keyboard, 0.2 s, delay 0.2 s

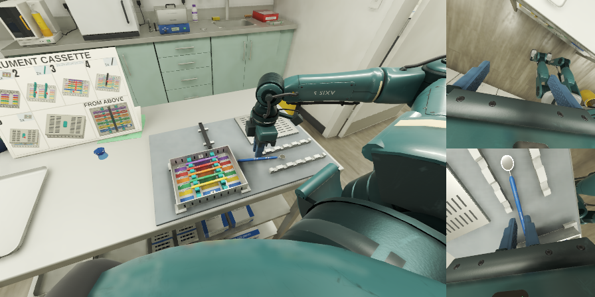R 109 409 386, 0 100 0, 11 0 -99, 15. L -480 135 -104, 0 100 0, 81 0 58, 110. Base. Head -35 46. Camera 463, 0 72 70, 100 0 0

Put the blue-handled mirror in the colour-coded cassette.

R> f10
